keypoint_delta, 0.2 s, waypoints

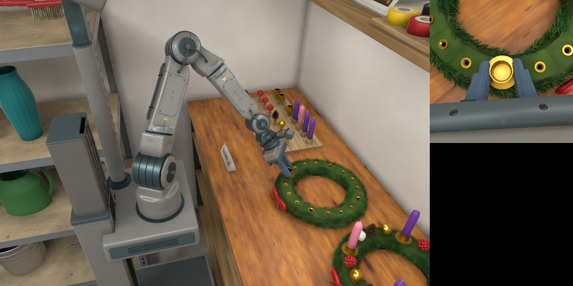R 251 845 923, 53 82 -21, -36 0 -93, 28. Base. Camera 909, -1 61 79, 100 2 0

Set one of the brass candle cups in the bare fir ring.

R500500500505500514494500486 B500500500
